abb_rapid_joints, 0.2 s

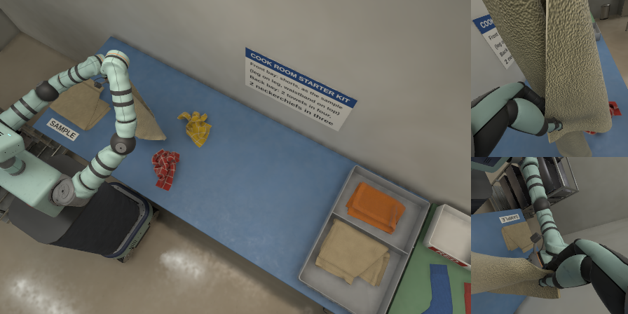R joints 111 51 -40 54 164 -139 -5, 504 -178 593, 30 -1 -96, -16 99 -6, 0, tips 10 34 105, 18 39 105, 4 44 106. L joints 94 10 -38 51 118 -100 42, 505 -140 365, -43 -17 -89, -57 81 12, 0, tips 12 -31 105, 18 -42 106, 4 -41 105. Torso joints 300. Base. Camera 115 -969 1707, 28 19 -94, 51 -86 -2
T_ROB_R: MoveAbsJ [111.0,50.9,-39.6,53.5,164.1,-139.3,-4.7], vmax, fine, tool0;
T_ROB_R: g_MoveTo 0.0;
T_ROB_R: Set_thumb [9.7,34.1,105.4];
T_ROB_R: Set_index [18.2,39.4,104.6];
T_ROB_R: Set_middle [4.2,43.8,105.9];
T_ROB_L: MoveAbsJ [94.0,10.5,-38.4,51.1,118.0,-99.9,42.3], vmax, fine, tool0;
T_ROB_L: g_MoveTo 0.0;
T_ROB_L: Set_thumb [12.4,-30.9,105.4];
T_ROB_L: Set_index [18.4,-42.4,105.6];
T_ROB_L: Set_middle [4.5,-41.3,105.4];
Set_torso [300.0];
Set_base [0.0,0.0,0.0];

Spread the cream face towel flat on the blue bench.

T_ROB_R: MoveAbsJ [111.1,50.9,-39.7,53.4,164.2,-139.4,-4.7], vmax, fine, tool0;
T_ROB_R: Set_thumb [17.8,73.3,82.2];
T_ROB_R: Set_index [14.5,17.2,91.4];
T_ROB_R: Set_middle [4.1,29.0,97.6];
T_ROB_L: Set_thumb [18.3,-69.7,83.4];
T_ROB_L: Set_index [14.5,-17.3,91.7];
T_ROB_L: Set_middle [4.1,-29.4,98.0];
